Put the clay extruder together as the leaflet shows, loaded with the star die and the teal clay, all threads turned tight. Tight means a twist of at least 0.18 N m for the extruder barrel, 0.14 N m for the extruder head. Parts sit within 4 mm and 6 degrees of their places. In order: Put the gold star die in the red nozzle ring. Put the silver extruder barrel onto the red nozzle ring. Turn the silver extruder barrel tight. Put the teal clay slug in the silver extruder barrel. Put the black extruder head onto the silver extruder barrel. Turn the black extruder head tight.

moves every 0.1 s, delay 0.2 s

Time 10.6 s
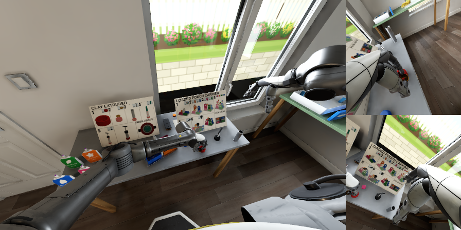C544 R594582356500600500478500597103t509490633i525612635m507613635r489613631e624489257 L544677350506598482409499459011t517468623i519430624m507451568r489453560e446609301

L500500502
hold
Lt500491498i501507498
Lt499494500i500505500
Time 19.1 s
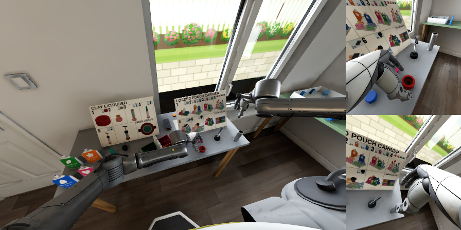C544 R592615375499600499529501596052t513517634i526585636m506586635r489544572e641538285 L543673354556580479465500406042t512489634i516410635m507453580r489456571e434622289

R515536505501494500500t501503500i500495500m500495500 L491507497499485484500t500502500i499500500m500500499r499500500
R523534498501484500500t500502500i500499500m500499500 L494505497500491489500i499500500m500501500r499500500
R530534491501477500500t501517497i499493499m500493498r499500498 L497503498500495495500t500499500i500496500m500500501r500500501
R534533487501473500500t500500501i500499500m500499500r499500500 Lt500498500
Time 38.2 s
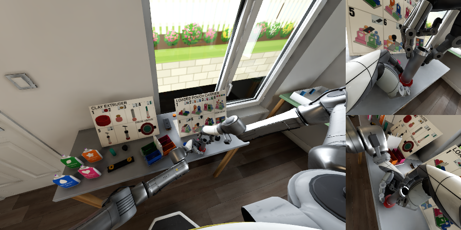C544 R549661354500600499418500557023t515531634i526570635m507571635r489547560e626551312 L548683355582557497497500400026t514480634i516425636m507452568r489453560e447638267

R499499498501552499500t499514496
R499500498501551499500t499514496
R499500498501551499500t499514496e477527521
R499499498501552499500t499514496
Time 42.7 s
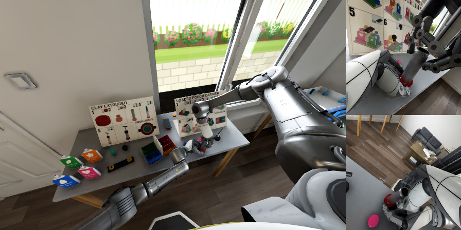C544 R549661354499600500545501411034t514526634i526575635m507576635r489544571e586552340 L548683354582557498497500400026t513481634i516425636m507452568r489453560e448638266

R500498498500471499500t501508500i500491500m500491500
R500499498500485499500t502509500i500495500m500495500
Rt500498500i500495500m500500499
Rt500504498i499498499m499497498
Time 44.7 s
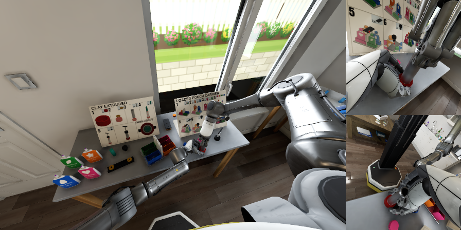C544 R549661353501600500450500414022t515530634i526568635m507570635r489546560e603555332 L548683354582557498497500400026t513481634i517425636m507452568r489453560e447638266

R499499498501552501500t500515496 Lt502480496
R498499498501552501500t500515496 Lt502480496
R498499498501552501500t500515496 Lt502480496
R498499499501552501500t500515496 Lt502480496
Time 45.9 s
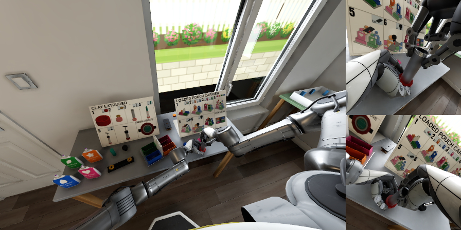C544 R548661354498600499481501598022t515530634i526568635m507570635r489547560e625558313 L548683355582557498497500400026t513480634i516425636m507452568r489453560e447638267

R498499500500552498500t500515496e466527525 Lt502481496
R499499499500548498500t500515496 Lt502481497i503521494
R499499499500540498500t500516496m500493498 Lt502481497
R499499499500529498500t500510498i499496499m500495499e480512512 Lt502481497
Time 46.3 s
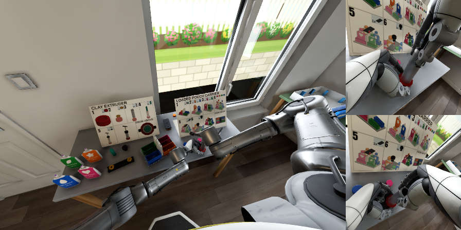C544 R549661354498600500547501588022t515530634i526568635m507570635r489547560e615569322 L548683355582557498497500400026t514480634i516425636m507452568r489453560e447638267

R498499499500515498500t500502500i500499500m500499500 Lt502481496
Rt500499500i500501500m500500499 Lt502481496
Rm500501500 Lt502481496
Ri500501500m500501500 Lt502481497
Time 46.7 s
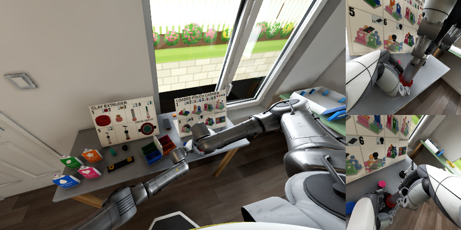C544 R549661354500600500581500559024t515529634i526568635m507570636r489547560e607574326 L548683355582557498497500400026t513480634i517425636m507452568r489453560e448638267

Rt500500499i500502500m500501500 Lt502481497
Rt500497500i500504500m500504500 Lt502481497
Rt499496500i500504500m500505500 Lt502480496
Ri500503500m500504500 Lt502480496
Rt500499500i500504500m500501500r500498505 Lt502480496
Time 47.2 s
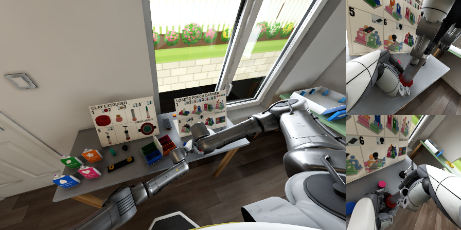C544 R549661354500600500581500559027t515527634i526570635m507572635r489547560e606574326 L548683355582557498497500400026t513481634i517425636m507452568r489453560e447638267

R500498498500496500500t500501500r500499505 Lt502480496
R499498498500486500500i499502500r500499506 Lt502480496
R499499498500474500500r500499506 Lt502480496
R499499498500461501500e522482487 Lt502480496
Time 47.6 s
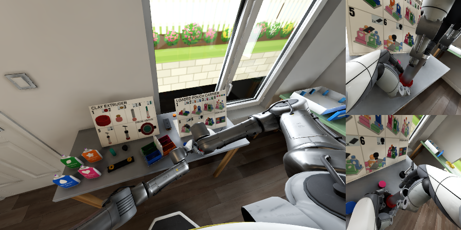C544 R549661354500600500579500561035t514524634i526575635m507576635r489546564e607574326 L548683354582557498497500400026t513481634i517425636m507452568r489453560e448638267

R500499497501452501500r500498504 Lt502480496
R500499497501448501500e530475478 Lt502480496
R500499496500448501500 Lt502480496
R500498497500448501500 Lt502480496
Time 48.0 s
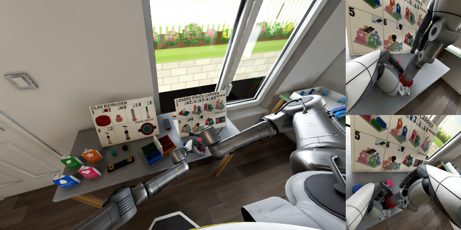C544 R549661354500600500537500593034t514525634i525576635m507576635r489544570e616568321 L548683354582557498497500400026t513481634i517425636m507452568r489453560e448638267

R500499498500448501500e520474481 Lt502480496
R500499498500448501500 Lt502480496
R500498498499448501500 Lt502480496
R501498498499448501500 Lt502480496
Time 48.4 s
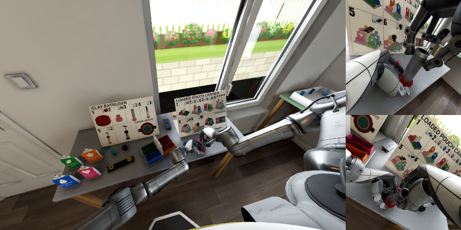C544 R548661354501600500461500592034t514525634i525576635m507576635r489543571e625557313 L548683355582557498497500400026t513481634i517425636m507452568r489453560e447638267

R501498499499448502500 Lt502480496
R500499499499448501500 Lt502480496
R500499499499448500500e481506520 Lt502480496e501498502
R499499499499448500500 Lt502480496
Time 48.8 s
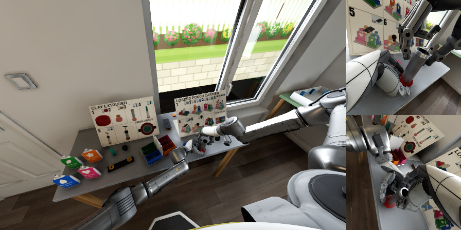C544 R549661353500600501407500538034t514525634i525576635m507576635r489543571e626552312 L548683355582557498497500400026t513481634i517425636m507452568r489453560e447638267

R499498499499449500500 Lt502480496
R499498499499449499500 Lt502480496i502520494
R499499499499448499500 Lt502480496
R499499500499448499500e456503531 Lt502480496
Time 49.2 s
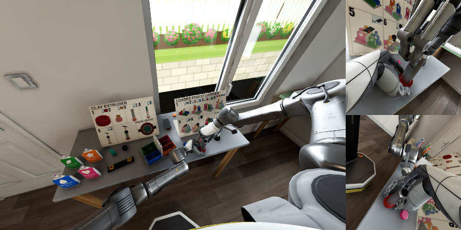C544 R549661353499600501408500462034t514525634i525576635m507576635r489543571e617554321 L548683354582557498497500400026t513481634i517425636m507452568r489453560e447638267

R499498500499449498500 Lt502480496
R498498499500449498500 Lt502480496
R498499499500448498500 Lt502480496
R499498499500448498500 Lt502480496
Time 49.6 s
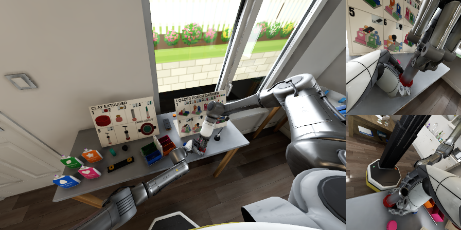C544 R549662353498600501460500408034t514525634i525576635m507576635r489543571e601555333 L548683354582557498497500400026t513481634i516425635m507452568r489453560e447638266

R499498499500448498500 Lt502480496
R499499499500448499500e463489514 Lt502480496
R498499499500451499500t500503500i500498500m500497500 Lt502480496
R498498498500460498500t501506500i500495500m500494500 Lt502480496
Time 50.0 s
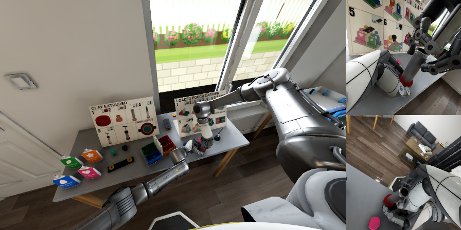C544 R549662353499600500536501407034t514525634i525576635m507576635r489543571e586553340 L548683354582557498497500400026t513481634i516425635m507452568r489453560e448638266

R499498498500471498500t501509500i500492500m500491500 Lt502480496
R499499499500485499500t501505500i500490500m500495500 Lt502480496
Rt500501500i500500499m500499500 Lt502480496
Rt501508498i500499499m500498498r500500499 Lt502480496
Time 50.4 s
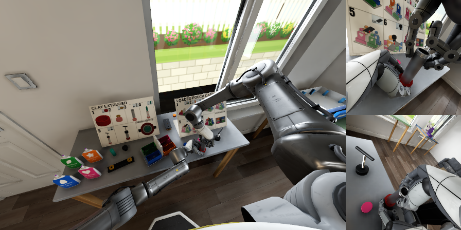C544 R549661353499600500580501440027t515529634i525573635m507572636r489543571e576548343 L548683354582557498497500400026t513481634i516425635m507452568r489453560e448638266

Rt501515496i499497498m500495497r500500497 Lt502480496
Rt502517495i499493498m500493497 Lt502480496
Rt501515495r500500497 Lt502480496
R499499498501503500500t502521493i498489497m499489496r500500497 Lt502480496
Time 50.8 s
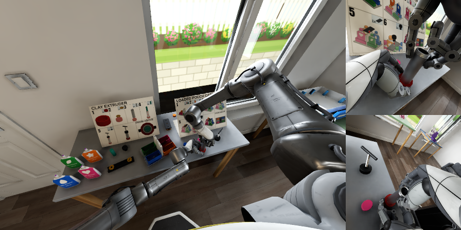C544 R549662353500600500585500447023t515531634i526571635m507570635r489543570e575548343 L548683354582557498497500400026t513481634i516425635m507452568r489453560e448638266

R499499499501514500500t503531488i498483495m499483493r500500497 Lt502480496
R499499499500527500500t504533487m499482493r500501497 Lt501480496
R500499499500541500500t504533487r500501497 Lt501480496
R500499499500550500500t504534486i497484494m499484493r500501497 Lt501480496
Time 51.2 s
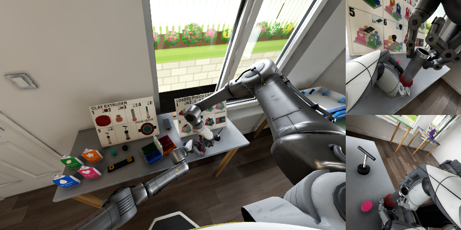C544 R549662353500600500579500439021t516532634i526570635m507569635r489543566e577548343 L548683354582557498497500400026t513481634i516425635m507452568r489453560e448638266

R500499499500553501500t504534486r500501497e530512489 Lt501480496
R500499499500553501500t504533486i496483494 Lt501480496
R500499499500553501500t503533486r500501498 Lt501480496
R500499499500554501500t503533486r500502499 Lt501480496
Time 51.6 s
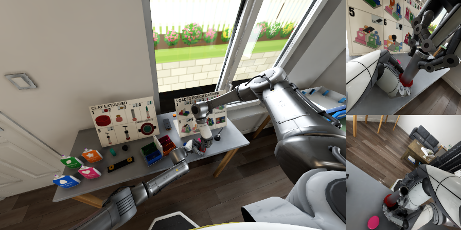C544 R549662353501600500522500403020t516532634i527570635m506568635r489545562e587554340 L548683354582557498497500400026t513481634i516426635m507452568r489453560e448638266

R500499499501554501500t503533486 Lt501480496
R500499499501554501500t503533486 Lt501480496
R500499499501553501500t503533486e539497472 Lt501480496
R500499499501553501500t503533486 Lt501480496
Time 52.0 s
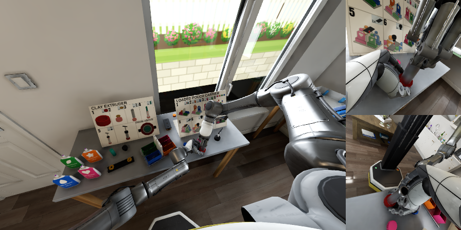C544 R549662353501600500454500411020t516532634i526570635m505568635r489546560e603556331 L548683354582557498497500400026t513481634i516426635m507452568r489453560e447638266

R500499499501554501500t503533486 Lt501480496
R500499499501554502500t503533486 Lt501480496
R500499498501554501500t503533486 Lt501480496
R500499498501554501500t503533487 Lt501480496
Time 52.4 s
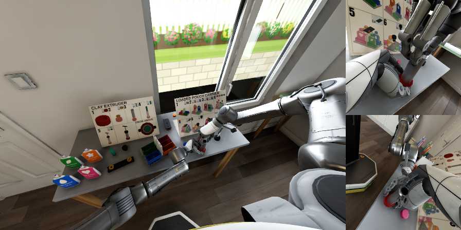C544 R549661354501600499402501480020t516532634i526570635m506568635r489547560e619553320 L548682354582557498497500400026t513481634i516426635m507452568r489453560e447638267

R499499499501554501500t503533487 Lt501480496
R499499499501553500500t502533486 Lt501480496
R499499498501553499500t502533486 Lt501480496
R499499498502550499500t502533486 Lt500480496
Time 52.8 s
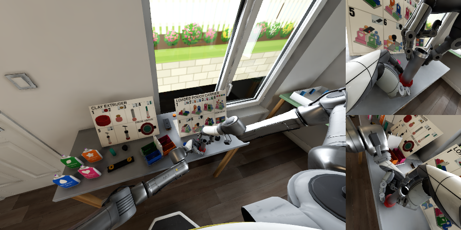C544 R549662354500600499413500549020t516532634i526570635m506568635r489547560e626552312 L548682355582557498497500400026t513481634i516425635m507452568r489453560e447638267

R500500498502542499500t502533486 Lt500480496
R500499498501530499500t502533486e490514510 Lt500481496
R499499498501515499500t502533486 Lt500481496
R498499499501505499500t502533486i497482494 Lt500480496
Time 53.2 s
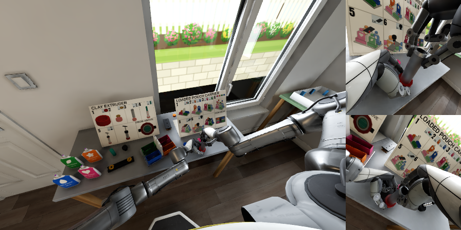C544 R549662354499600499476500597020t516532634i526570635m506568635r489547560e625559313 L548682355582557497497500400026t513480634i516425635m507452568r489453560e447638267

Rt502533486 Lt500480496
R499499499t502533486 Lt500480496
R499499499500504500500t502533486 Lt500481496
R499499499500518500500t502533486 Lt500481496
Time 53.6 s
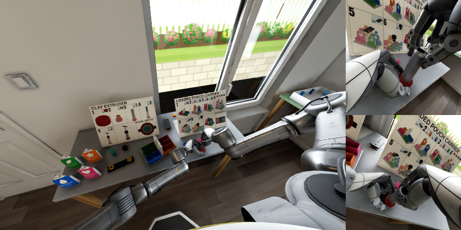C544 R549662354500600500490500599020t516532634i526570635m506568635r489547560e623561315 L548683355582557497497500400026t513480634i516425635m507452568r489453560e447638267

R499499499500526500500t501533486e486513512 Lt500481496
R499499498500518499500t501533486 Lt500481497i503521494
R499499499t501533486 Lt500481497
Rt501533486 Lt500481497
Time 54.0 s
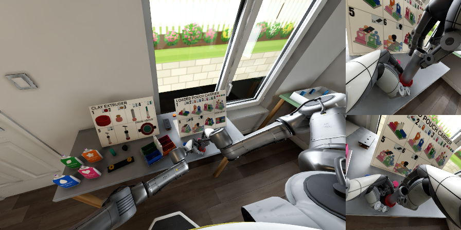C544 R549662354499600500511500599020t516532634i526570635m506568635r489547560e621564317 L548683355582557497497500400026t514480634i516425635m507452568r489453560e447638267

Rt501533486 Lt500480496
Rt501533486 Lt500480496
Rt501533486 Lt500480496
R499499500t501533486m501485493 Lt499481496
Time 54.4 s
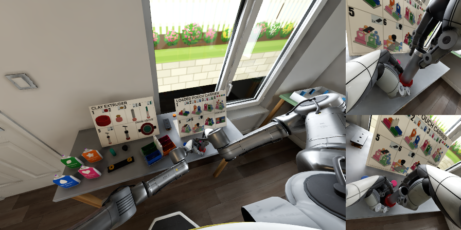C544 R549662354500600500516500599020t516532634i526570635m506568635r489547560e620565318 L548683355582557497497500400026t513481634i516425635m507452568r489453560e447638267

Rt501533486 Lt499481496
Rt501533487 Lt499481497
Rt501533487m499485494 Lt499481497
Rt501533487 Lt499481496
Rt501533487 Lt499480496
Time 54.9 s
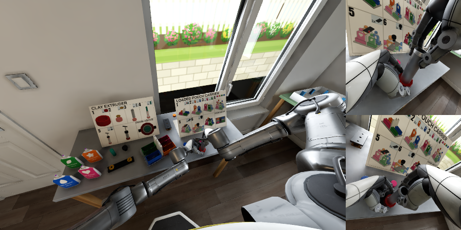C544 R549662354500600500516500599021t516532634i526570635m507568635r489547560e619565318 L548683355582557497497500400026t513480634i516425635m507452568r489453560e447638267

R499499499501508500500t501533486 Lt499481496
R499499499501518500500t501533486 Lt499481496
R499499499500517500500t501533486 Lt499481497
Rt501533486 Lt499481497
Rt501533486 Lt499481497
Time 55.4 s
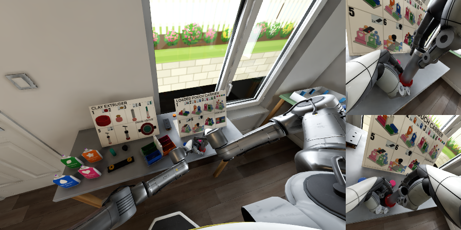C544 R549662354500600500528500596021t516532634i526570635m507568635r489547560e618567319 L548683355582557497497500400026t514480634i516425635m507452568r489453560e447638267

Rt501533486m499485493 Lt499481497
Rt500530489i497484495m499486494 Lt499481496
Rt500514496i499493498m500494498 Lt499481496
Rt500499500i500501500m501500500 Lt499481496
Rm500501500 Lt498481497
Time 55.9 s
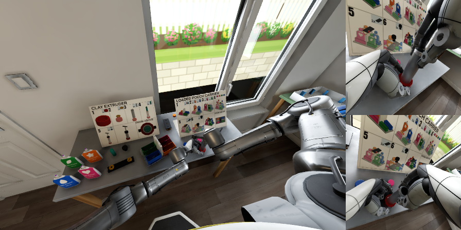C544 R549662354500600500534500594021t516532634i526570635m507568635r489547560e617568320 L548683355582557497497500400026t514480634i516425635m507452568r489453560e447638268

Rm500501500 Lt498481497
Rt500501500i500501500m500501500 Lt498481496
Rt500500499i500502500m500502500 Lt498480496
Rt499496500i500506500m500506500r500499502 Lt498480496
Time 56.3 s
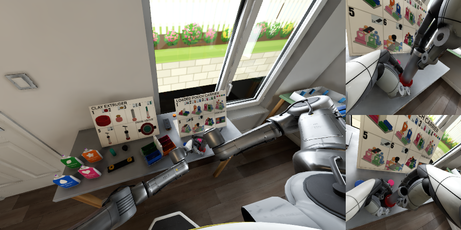C544 R549662354500600500535500594025t515529634i526572635m507570635r489547560e617568320 L548683355582557497497500400026t513481634i516425635m507452568r489453560e447638267

Rt499492500i500508500m500509500r500498505 Lt498481496
Rt499492500i499506500r500499506 Lt498480496
Rt499496500i499502500r500499506 Lt498480496
Rt500499500r500499505 Lt498480496
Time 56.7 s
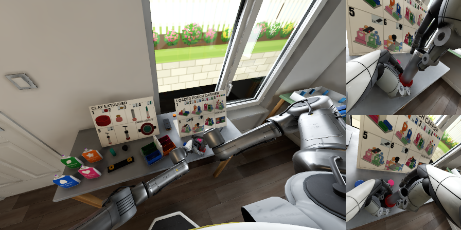C544 R549662354500600500535500594038t514524634i526578635m507577635r489545564e617568320 L548683355582557498497500400026t513481634i516425635m507452568r489453560e447638267

Rt500501500r500498504 Lt498480496
R499494499r500499503 Lt498480496
R499487499t500501500e501491501 Lt498480496
R499482499e502487501 Lt498480496
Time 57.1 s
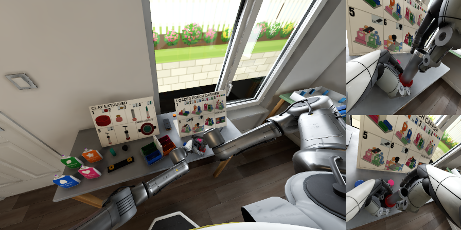C544 R549662354500600500535500594042t514521634i525579635m507579635r489544570e617568320 L548683355582557498497500400026t513481634i516425635m507452568r489453560e448638267

R500482499e502488500 Lt498480496
R500487499e502493499 Lt498480496
Re500497500 Lt498480496
Lt498480496
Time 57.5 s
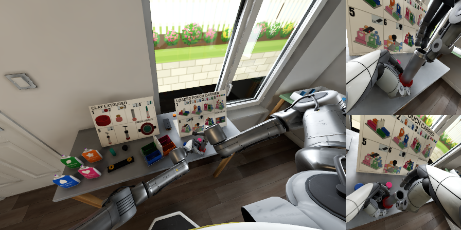C544 R549655354500600500535500594041t514522634i525579635m507579635r489544571e618563320 L548683355582557498497500400026t513481634i516425635m507452568r489453560e447638267

Lt498480496
R499499498 Lt498480496
Lt498480496
Lt497480496
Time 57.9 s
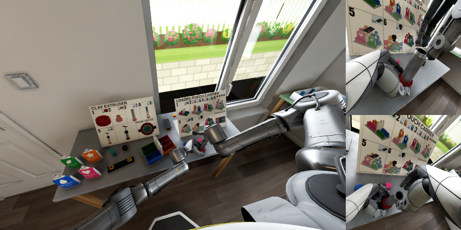C544 R549655354500600500535500594041t514522634i525579635m507579635r489544571e618563320 L548683355582557498497500400026t513481634i516425635m507452568r489453560e448638267

R499499498 Lt497480496
Lt497480496
Lt497480496
Lt497480496
Lt497480496
R497497498t500502500i500498500m500497500 Lt497480496
R491495499500496500500t500501500i500499500m500499500 Lt497480496
R481491500500491500500t501511498i500495499m499495498r500500499 Lt497480496
R466486501501485500500t500501500i500498500m500498500r500499500 Lt497480496
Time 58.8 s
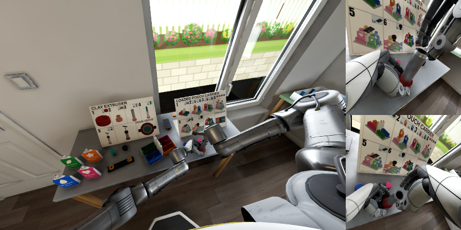C544 R549654354500600500535500594040t514522634i525579635m507579635r489544571e618563320 L548683355582557498497500400026t513481634i516425635m507452568r489453560e447638267

R454482502501480500500t500502500i500499500m500498500e480493518 Lt497480496
R447481502500478500500t500511498i499494499m500494499r500500498e475492521 Lt497480496
R444480501500478500500t500500501i500499500m500499500r500501500e473492521 Lt497480496i504521494
R444481500500479500500m500502501e470492521 Lt497480496
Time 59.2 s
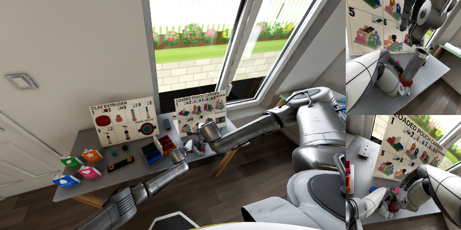C544 R536649355500600501515500599032t515527634i525576635m507575635r489543571e612561325 L548683355582557498497500400026t513481634i516425635m507452568r489453560e447638267

R444483499500481500500m500503501r500500502e467493521 Lt496480496
R443485498500484501500e461495521 Lt496480496
R442486497500487501500 Lt497480496
R442490495500492500500 Lt497480496
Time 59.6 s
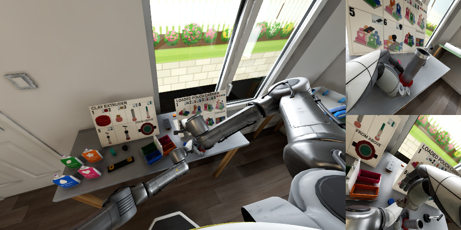C544 R515642355500600500486500599030t515528634i525574635m507575635r489544571e598558334 L548683354582557498497500400026t513481634i518425635m507452568r489453560e448638267

R442494493500496500500e447505517 Lt497480496
R442499491500500500500e443509514 Lt497480496
R442502490501503501500e440512510 Lt497480496
R442507489501504501500e438517505 Lt497480496
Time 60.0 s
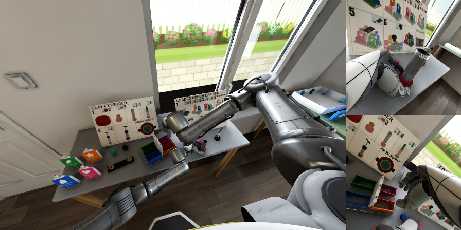C544 R487638353501600500470501595031t515527635i525575635m507575635r489543572e577558343 L548683354582557498497500400026t513481634i518425635m507452568r489453560e448638267

R443510490501505500500e438518500 Lt497480496
R443513490500504500500e441518496 Lt497480496
R444515491501502501500e444518492 Lt497480496
R445516493501500501500e446518488 Lt497480496
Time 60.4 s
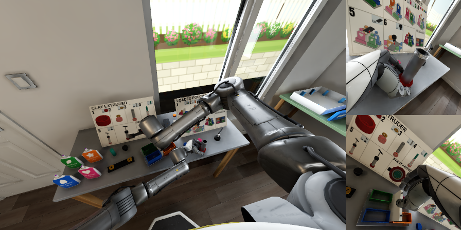C544 R462641350501600500476500597031t515527635i525575635m507575635r489543572e551565345 L549683354582557498497500400026t513481634i518425635m507452568r489453560e448638266

R445517494501498501500e450516485 Lt498480496
R445518494501496501500e451516482 Lt498480496
R445518495501495501500e452516479 Lt498480496
R445519496501494501500e455515476 Lt498480496
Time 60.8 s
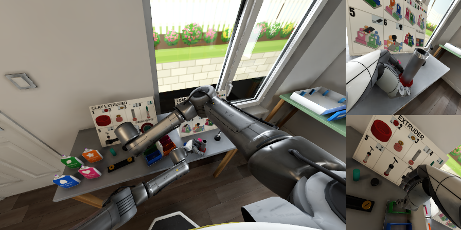C544 R438648347501600500476501597031t515527635i525575635m507575635r489543572e527572340 L549683354582557498497500400026t513481634i518425635m507452568r489453560e448638267

R446519496501492501500e457514473 Lt498480496
R449518497501491501500e459515470 Lt498480496
R456516498501492502500e464513471 Lt498480496
R469511499501494502500 Lt498480496
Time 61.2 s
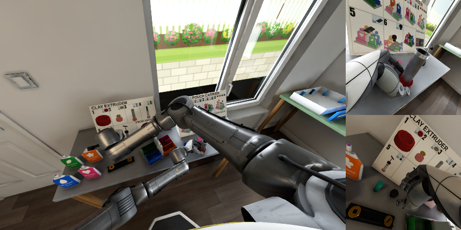C544 R414657345501600499467501595031t515527635i525575635m507575635r489543572e506577330 L549683354582557498497500400026t513481634i518425635m507452568r489453560e449638267

R482506500 Lt498480496
R493503501501499501500 Lt498480496i501520494
R500500500501499501500 Lt498480496
Lt499480496i502520494
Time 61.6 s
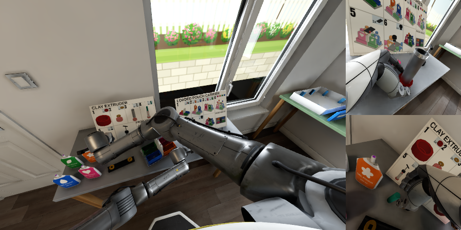C544 R400662344501600499460501591031t515527635i525575635m507575635r489543572e494581319 L549683354582557498497500400026t513481634i518425635m507452568r489453560e449638267

R502499500 Lt498480496
Lt498480496
Lt499480496
R502500500 Lt498480496
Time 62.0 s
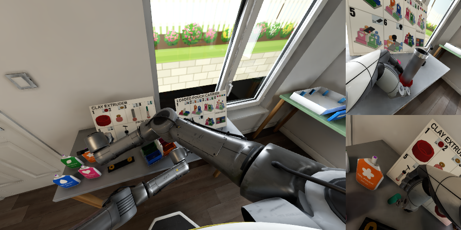C544 R398662344500600500459500591031t515527635i525575635m507575635r489543572e494582319 L549683354582557498497500400026t513481634i517425635m507452568r489453560e449638267

Lt498480496
R502499500 Lt498480496
Lt498480496
Lt498480496
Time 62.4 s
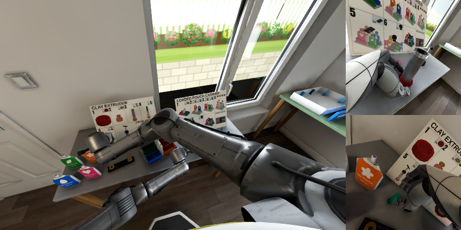C544 R399663345500600500459500591031t515527635i525575635m507575635r489543572e494582319 L549683354582557498497500400026t513481634i517425635m507452568r489453560e449638267

Lt498480496
R500502498 Lt498480496
R500506497 Lt498480496
R500510497 Lt498480496
R500514498 Lt498480496
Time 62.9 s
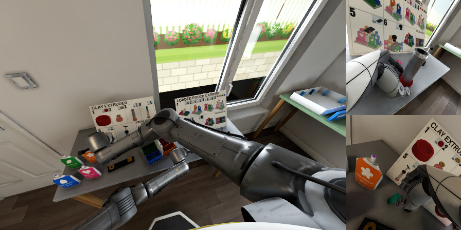C544 R399663345500600500459500591031t515527635i525575635m507575635r489543572e494582319 L549683354582557498497500400026t513481634i517425635m507452568r489453560e449638267

R501514499t501506499i500498500m500497500 Lt498480496
R501510498t501507500i500494500m500495500 Lt498480496
R501506499i500496500m500495500 Lt499480496
R501502499t501504500i500496500m500495500 Lt499480496
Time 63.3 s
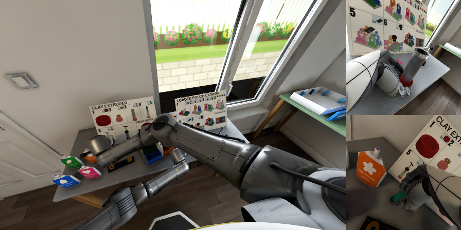C544 R399669344500600500459500591030t515528635i525574635m507574635r489543572e493586316 L549683354582557498497500400026t513481634i517425635m507452568r489453560e449638267

Ri500496500m500495500 Lt499480496
Lt499480496
Rt500504499i500500499m500499499r500500499 Lt499480496
Rt501507498i500501499m500499498r500500497 Lt499480496
